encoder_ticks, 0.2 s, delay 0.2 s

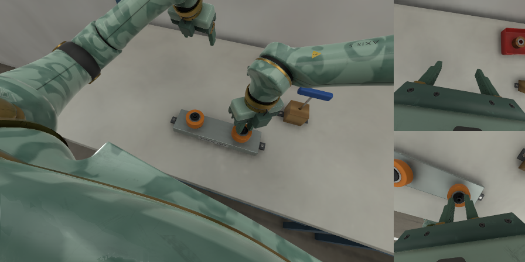R joints 110 3 -118 100 -100 72 -153, 398 22 925, 0 1 -100, 69 -72 0, 24. L joints 60 40 -39 106 87 -123 -96, 574 263 1023, 48 3 -88, 4 -100 -1, 79. Torso joints 330. Base. Camera 126 31 1347, 41 22 -88, 47 -88 0
3304,2087,703,3187,906,2864,309,24,2727,2500,1608,3255,3040,645,960,79,330,0,0,2048

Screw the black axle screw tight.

3305,2083,702,3186,905,2866,303,0,2727,2500,1608,3254,3040,645,960,79,330,0,0,2048
